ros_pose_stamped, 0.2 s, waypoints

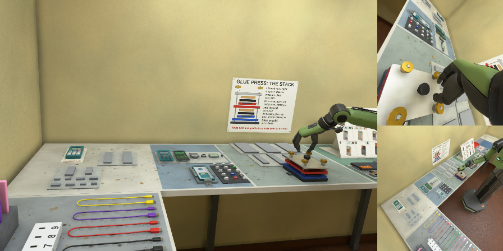R 377 -303 109, 2 -28 -96, 100 0 2, 28, tips 15 25 124, 21 68 125, 4 68 125, -13 69 122. Base. Camera 536 1051 478, 28 -93 -23, -95 -30 7
pose: {position: {x: 0.3772, y: -0.3033, z: 0.1092}, orientation: {x: 0.701, y: 0.699, z: -0.094, w: 0.107}}
gripper: {position: 0.0283}
thumb: {thumb_x: 0.0151, thumb_y: 0.0250, thumb_z: 0.1243}
index: {index_x: 0.0211, index_y: 0.0682, index_z: 0.1253}
middle: {middle_x: 0.0041, middle_y: 0.0684, middle_z: 0.1250}
ring: {ring_x: -0.0127, ring_y: 0.0692, ring_z: 0.1219}
base: {forward: 0.0000, left: 0.0000, turn_left: 0.000}

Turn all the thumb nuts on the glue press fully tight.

pose: {position: {x: 0.3891, y: -0.2912, z: 0.1187}, orientation: {x: 0.759, y: 0.645, z: -0.061, w: 0.067}}
gripper: {position: 0.0277}
thumb: {thumb_x: 0.0152, thumb_y: 0.0243, thumb_z: 0.1245}
index: {index_x: 0.0211, index_y: 0.0681, index_z: 0.1253}
middle: {middle_x: 0.0041, middle_y: 0.0687, middle_z: 0.1255}
ring: {ring_x: -0.0127, ring_y: 0.0688, ring_z: 0.1210}
